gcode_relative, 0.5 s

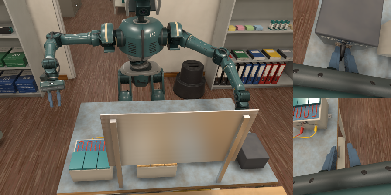R 495 -472 185, 64 9 -76, 16 -99 1, 26. L 658 483 46, 56 -3 -83, -3 -100 1, 13. Base. Camera 1342 -87 913, -76 7 -64, 9 100 1

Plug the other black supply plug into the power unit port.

T2 G91 G1 X0.5 Y-0.6 Z-1.0 A0.0 B0.0 C0.0 S25.6
